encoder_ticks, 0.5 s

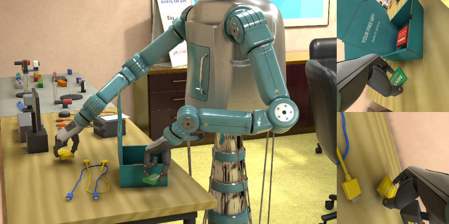R joints 53 19 -78 60 10 -54 44, 592 -196 814, 10 -42 -90, 97 24 0, 28, tips 15 16 124, 15 76 125, 6 44 66. L joints -10 31 -7 116 40 -56 -46, 371 254 844, 24 17 -96, -56 83 0, 26, tips 15 -18 124, 15 -73 125, 6 -45 63. Torso joints 397. Base. Camera 802 1771 1416, -30 -93 -23, -95 31 -2
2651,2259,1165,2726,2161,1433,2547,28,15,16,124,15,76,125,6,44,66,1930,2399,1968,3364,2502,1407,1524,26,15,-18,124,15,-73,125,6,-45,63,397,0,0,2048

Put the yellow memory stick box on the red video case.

2614,2555,1139,3172,2185,1434,2459,14,16,30,122,17,61,122,6,45,63,1930,2400,1968,3363,2502,1408,1524,11,15,-25,123,15,-66,124,6,-45,65,397,0,0,2048
